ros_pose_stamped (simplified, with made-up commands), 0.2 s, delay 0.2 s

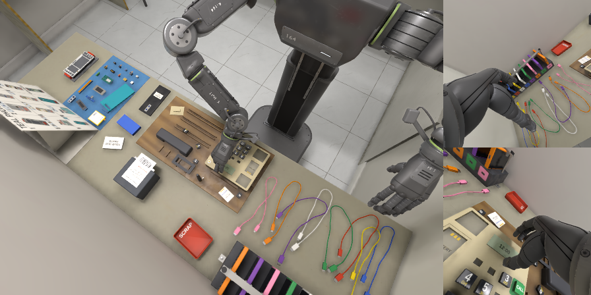R 511 -50 897, 7 1 -100, 100 4 7, 46, tips 13 7 105, 20 66 106, 5 66 105, -8 34 54, -18 33 48. L 424 333 1207, 0 0 -100, -100 0 0, 81, tips 13 10 103, 18 -89 104, 3 -90 105, -11 -90 102, -24 -88 86. Base. Camera 711 111 1738, -28 -23 -93, -58 81 -3
right_pose: {position: {x: 0.5111, y: -0.0495, z: 0.8972}, orientation: {x: 0.693, y: 0.720, z: 0.030, w: 0.021}}
right_gripper: {position: 0.0464}
right_thumb: {thumb_x: 0.0128, thumb_y: 0.0072, thumb_z: 0.1047}
right_index: {index_x: 0.0197, index_y: 0.0663, index_z: 0.1056}
right_middle: {middle_x: 0.0054, middle_y: 0.0661, middle_z: 0.1051}
right_ring: {ring_x: -0.0079, ring_y: 0.0340, ring_z: 0.0540}
right_little: {little_x: -0.0180, little_y: 0.0325, little_z: 0.0485}
left_pose: {position: {x: 0.4237, y: 0.3325, z: 1.2074}, orientation: {x: 0.707, y: -0.707, z: 0.000, w: 0.001}}
left_gripper: {position: 0.0806}
left_thumb: {thumb_x: 0.0126, thumb_y: 0.0104, thumb_z: 0.1033}
left_index: {index_x: 0.0177, index_y: -0.0891, index_z: 0.1042}
left_middle: {middle_x: 0.0034, middle_y: -0.0895, middle_z: 0.1052}
left_ring: {ring_x: -0.0105, ring_y: -0.0901, ring_z: 0.1021}
left_little: {little_x: -0.0237, little_y: -0.0879, little_z: 0.0857}
base: {forward: 0.0000, left: 0.0000, turn_left: 0.000}

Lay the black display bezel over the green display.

right_pose: {position: {x: 0.5573, y: -0.1174, z: 0.9700}, orientation: {x: 0.697, y: 0.717, z: 0.013, w: 0.010}}
right_gripper: {position: 0.0412}
right_thumb: {thumb_x: 0.0128, thumb_y: 0.0119, thumb_z: 0.1047}
right_index: {index_x: 0.0197, index_y: 0.0664, index_z: 0.1055}
right_middle: {middle_x: 0.0054, middle_y: 0.0658, middle_z: 0.1051}
right_ring: {ring_x: -0.0079, ring_y: 0.0340, ring_z: 0.0553}
right_little: {little_x: -0.0179, little_y: 0.0325, little_z: 0.0500}
left_pose: {position: {x: 0.4236, y: 0.3324, z: 1.2075}, orientation: {x: 0.707, y: -0.707, z: 0.000, w: 0.001}}
base: {forward: -0.0001, left: -0.0002, turn_left: 0.000}
